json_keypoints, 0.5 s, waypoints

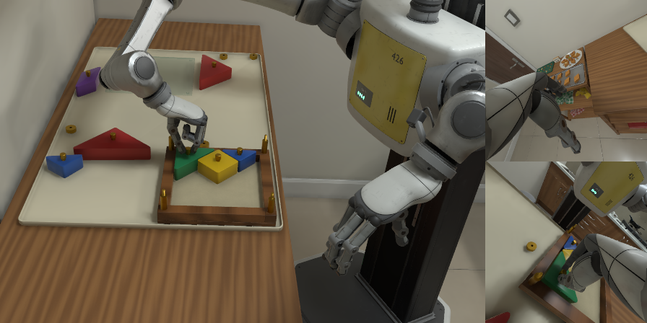R 533 -144 69, -1 4 -100, -95 31 2, 2, tips 16 37 134, 17 62 135, 7 49 68, -11 47 60. L 472 423 234, 0 0 -100, -100 0 0, 104, tips 9 10 133, 25 -112 135, 6 -113 135, -11 -113 131. Base. Camera 943 894 810, -39 -72 -57, -90 43 6
{"right": {"points": [534.9, -148.9, 189.3, 543.6, -147.6, 69.1, 523.0, -140.7, 69.7], "thumb": [16.4, 37.4, 134.0], "index": [17.2, 62.0, 135.5], "middle": [7.0, 48.7, 68.0], "ring": [-10.9, 46.9, 60.2]}, "left": {"points": [472.0, 423.3, 353.8, 410.5, 423.1, 233.6, 534.2, 423.1, 234.0], "thumb": [8.8, 9.9, 133.1], "index": [24.9, -112.4, 134.9], "middle": [6.5, -112.6, 135.3], "ring": [-11.3, -113.3, 131.3]}, "base": [0.0, 0.0, 0.000]}

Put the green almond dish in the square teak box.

{"right": {"points": [535.3, -149.1, 188.4, 544.2, -147.5, 68.1, 522.2, -140.3, 68.9], "thumb": [16.4, 36.4, 134.0], "index": [17.2, 63.0, 135.5], "middle": [7.0, 48.7, 67.8], "ring": [-10.9, 47.0, 60.2]}, "left": {"points": [471.9, 423.2, 353.8, 410.4, 423.2, 233.6, 534.1, 423.2, 234.0]}, "base": [-0.1, -0.1, 0.000]}
